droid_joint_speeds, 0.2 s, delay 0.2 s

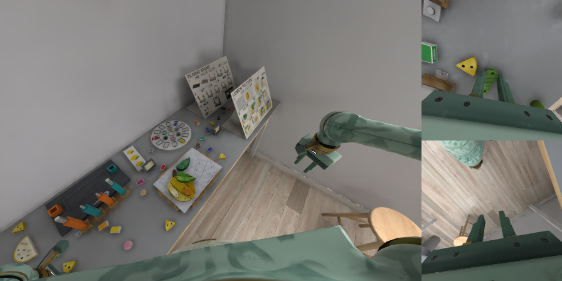R joints 48 82 -64 120 102 -92 135, 334 -398 192, 0 -1 -100, 93 36 -1, 32. L joints 45 89 -116 116 43 -35 -144, 121 452 16, -1 0 -100, -55 -84 1, 25. Torso joints 435. Base. Head -8 50. Camera 113 -11 668, 64 -9 -77, -14 -99 0

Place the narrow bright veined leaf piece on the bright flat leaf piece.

[0.00, 0.00, 0.00, 0.00, 0.00, 0.00, 0.00, 0.71, 0.05, 0.21, 0.11, 0.19, 0.32, -0.09, -0.27, 0.89, 0.000, 0.000, 0.000, 0.00, 0.00, 0.00]
